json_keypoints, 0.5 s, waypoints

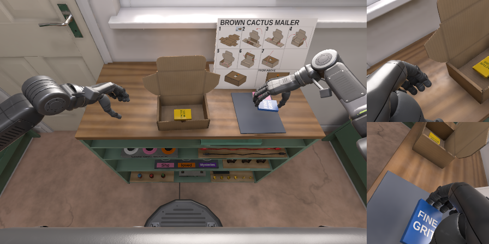R 519 -350 864, 0 0 -100, 13 99 0, 75, tips 16 2 125, 21 91 125, 4 92 125, -13 92 122, -27 88 109. L 442 213 943, 2 -34 -94, -98 19 -9, 56, tips 15 -12 124, 21 -82 125, 4 -83 125, -12 -83 122, -28 -84 109. Base. Head 0 55. Camera 75 -1 1400, 55 0 -83, 0 -100 0
{"right": {"points": [518.9, -350.4, 983.6, 513.0, -397.2, 863.5, 525.3, -303.2, 863.7], "thumb": [15.5, 2.0, 124.5], "index": [21.2, 91.4, 125.3], "middle": [3.8, 92.1, 125.4], "ring": [-12.7, 92.1, 121.6], "little": [-27.3, 88.4, 109.2]}, "left": {"points": [440.3, 253.4, 1055.5, 405.3, 220.0, 939.3, 479.5, 205.5, 945.9], "thumb": [15.1, -11.5, 124.5], "index": [20.7, -82.2, 125.4], "middle": [4.3, -82.7, 125.3], "ring": [-12.1, -83.1, 121.8], "little": [-27.6, -84.4, 109.0]}, "base": [0.0, 0.0, 0.000], "head": [-0.001, 0.960]}

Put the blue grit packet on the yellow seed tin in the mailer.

{"right": {"points": [498.5, -154.3, 1013.5, 499.1, -194.3, 893.5, 498.1, -114.1, 893.6], "thumb": [15.6, 17.6, 124.5], "index": [21.1, 81.8, 125.6], "middle": [3.8, 88.1, 125.2], "ring": [-12.5, 90.1, 121.7], "little": [-27.1, 89.1, 109.4]}, "left": {"points": [439.5, 254.0, 1055.7, 404.5, 220.7, 939.4, 478.9, 206.1, 946.1], "thumb": [15.2, -10.9, 124.7], "index": [20.7, -82.5, 125.4], "middle": [4.3, -82.6, 125.3], "little": [-27.7, -84.4, 109.0]}, "base": [0.0, -0.1, 0.000]}
